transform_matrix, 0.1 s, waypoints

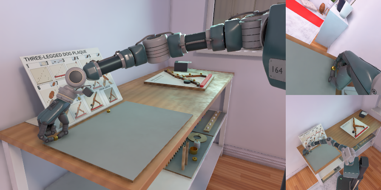R 707 -273 3, 1 2 -100, 84 54 2, 4, tips 17 32 106, 18 60 107, 7 43 74, -10 40 66, -21 39 59. Base. Camera 589 415 368, -25 -92 -31, -97 26 0
matrix: -0.536 0.844 0.007 0.707 0.844 0.536 0.017 -0.273 0.010 0.015 -1.000 0.003; gripper: 0.004; thumb: 0.017 0.032 0.106; index: 0.018 0.060 0.107; middle: 0.007 0.043 0.074; ring: -0.010 0.040 0.066; little: -0.021 0.039 0.059
base: 0.000 0.000 0.000

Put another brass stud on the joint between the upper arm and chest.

matrix: -0.537 0.844 0.007 0.707 0.844 0.536 0.016 -0.274 0.010 0.014 -1.000 0.003; gripper: 0.001; thumb: 0.018 0.034 0.104; index: 0.018 0.057 0.106; middle: 0.007 0.043 0.071; ring: -0.010 0.040 0.063; little: -0.021 0.039 0.057
base: 0.000 -0.001 -0.001
